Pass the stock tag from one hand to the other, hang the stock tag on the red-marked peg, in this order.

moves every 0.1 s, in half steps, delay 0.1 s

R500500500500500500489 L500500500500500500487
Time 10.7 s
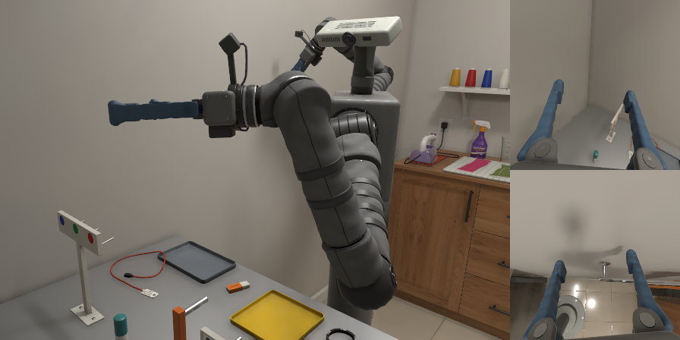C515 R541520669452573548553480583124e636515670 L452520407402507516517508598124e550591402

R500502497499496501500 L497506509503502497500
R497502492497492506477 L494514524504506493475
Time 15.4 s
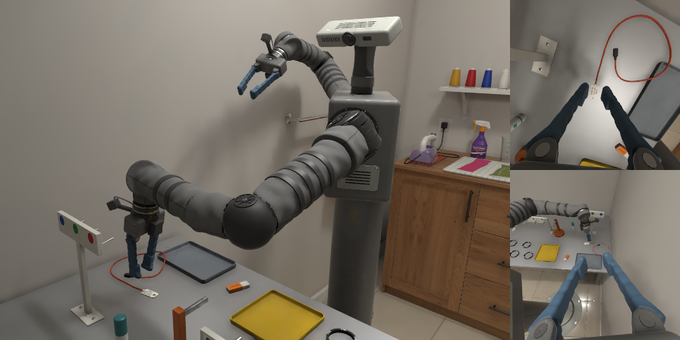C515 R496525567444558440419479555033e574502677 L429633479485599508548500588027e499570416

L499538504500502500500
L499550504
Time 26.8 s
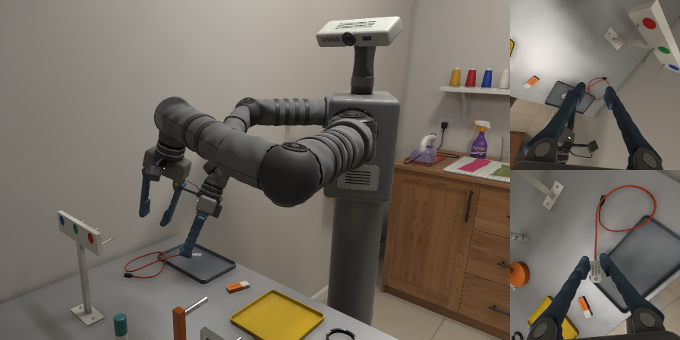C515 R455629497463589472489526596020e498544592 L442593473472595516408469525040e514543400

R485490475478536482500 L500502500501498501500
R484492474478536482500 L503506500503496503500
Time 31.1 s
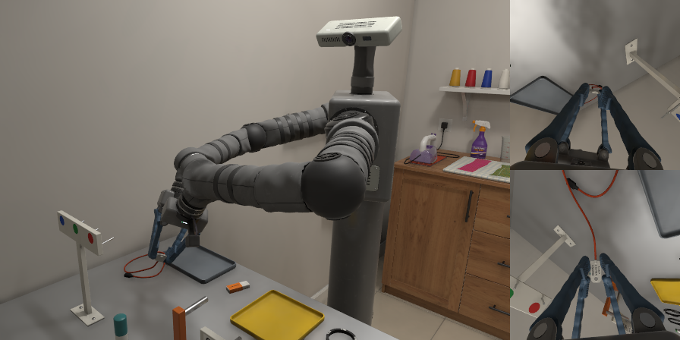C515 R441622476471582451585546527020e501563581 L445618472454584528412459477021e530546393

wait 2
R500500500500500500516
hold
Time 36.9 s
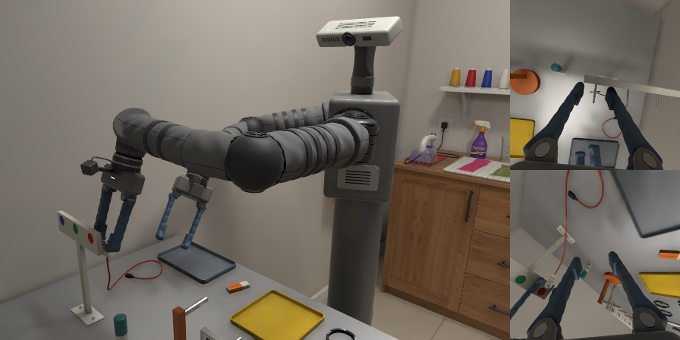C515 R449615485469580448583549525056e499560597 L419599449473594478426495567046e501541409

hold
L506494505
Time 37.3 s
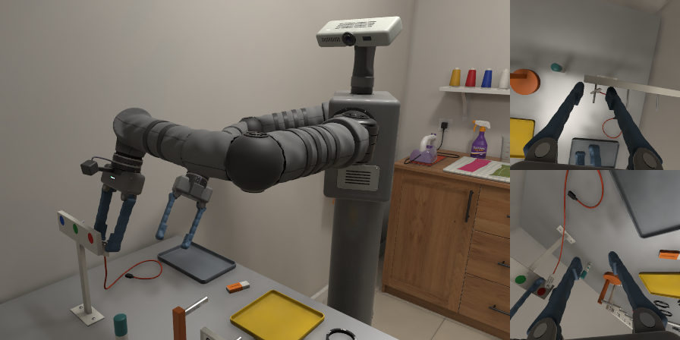C515 R449615485469580448583549525056e499560597 L420599449473594478426495567046e501541409

L541458533502500504500
L562448533505502510500
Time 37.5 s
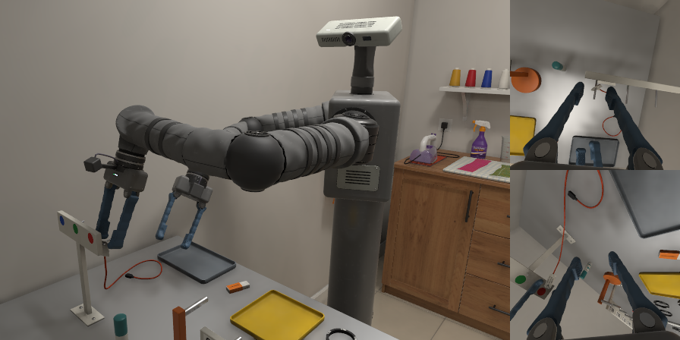C515 R449615485469580448583549525056e499560597 L421597451473594478426494567046e501540409

L579444530505504515500
L591444522508506521500
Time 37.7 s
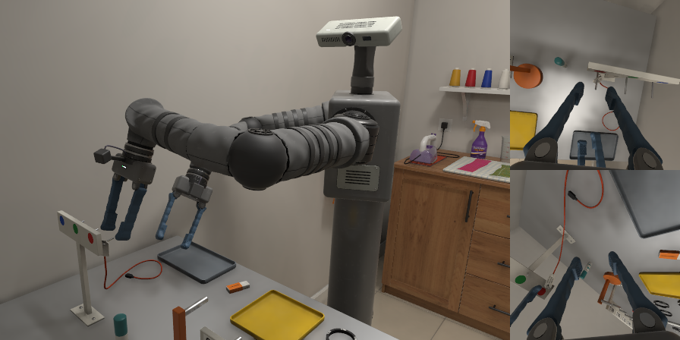C515 R449615485469580448583549525056e499560597 L425593454471593479427492567046e503539408

L594446516508506524500
L581456513506506520500
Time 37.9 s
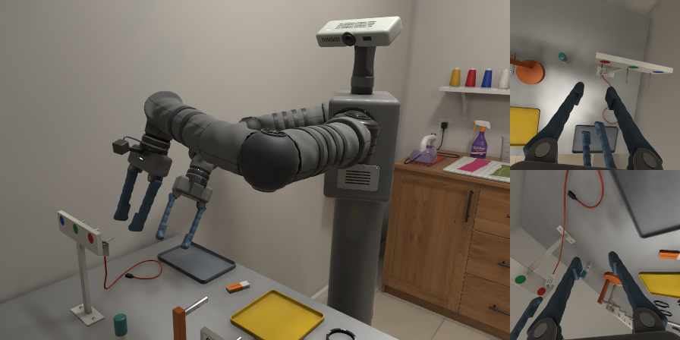C515 R449615485469580448583549525056e499560597 L433588456465592481428487568046e508539404

L561466508506504514500
L536480506
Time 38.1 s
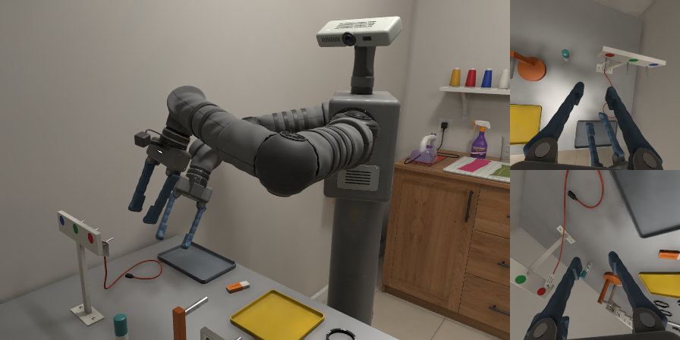C515 R449615485469580448583549525056e499560597 L440584457458589484431480569046e514539400

L517492502503502503500
hold
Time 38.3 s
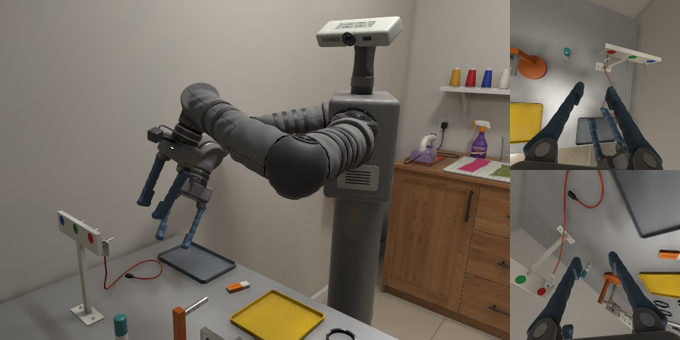C515 R449615485469580448583549525056e499560597 L444581458455588485432477570046e517540398

L500500500
hold
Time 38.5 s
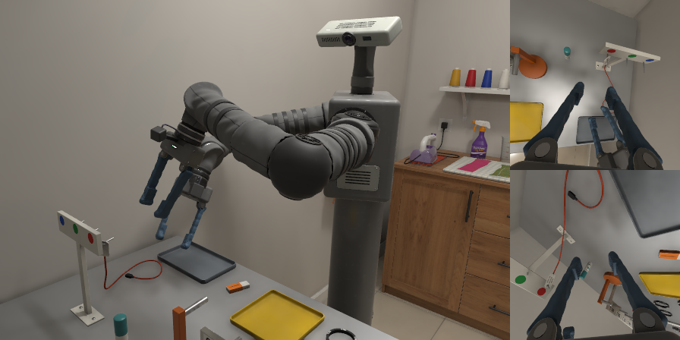C515 R449615485469580448583549525056e499560597 L445581458455588486432477570046e518540398

hold
L500500500
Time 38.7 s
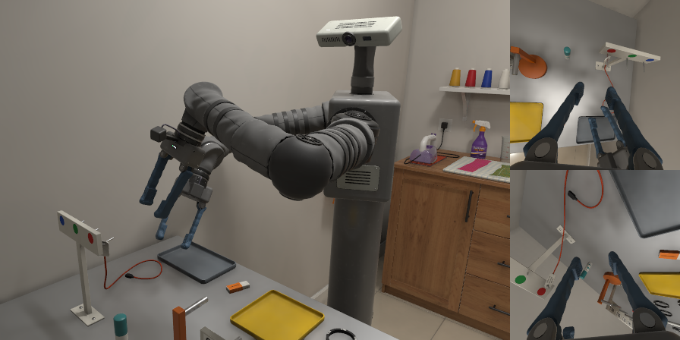C515 R449615485469580448583549525056e499560597 L445581458455588486432477570046e518540398

hold
hold
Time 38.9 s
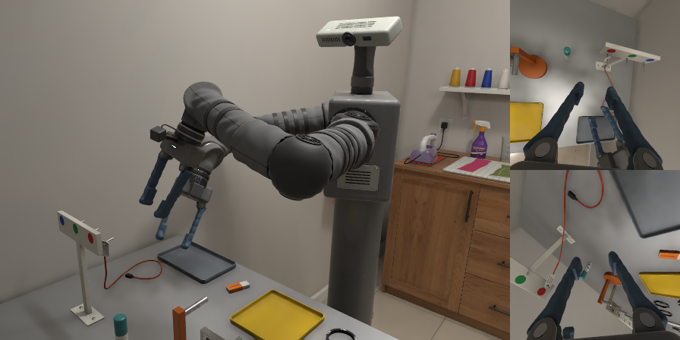C515 R449615485469580448583549525056e499560597 L445581458455588486432477570046e518540398

hold
hold
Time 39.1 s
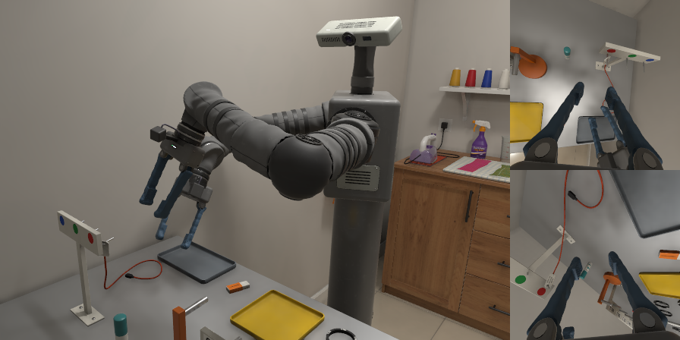C515 R449615485469580448583549525056e499560597 L445581458455588486432477570046e518540398

hold
hold
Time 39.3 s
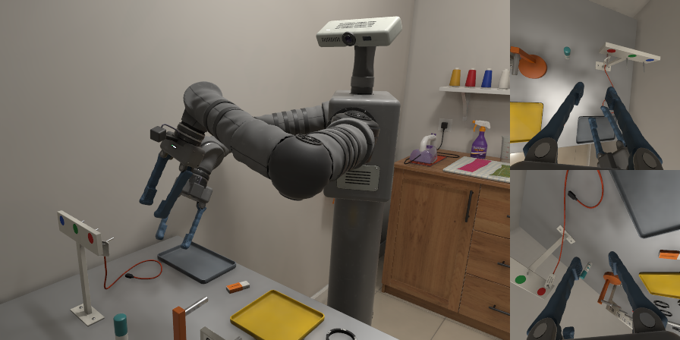C515 R449615485469580448583549525056e499560597 L445581458455588486432477570046e518540398

done
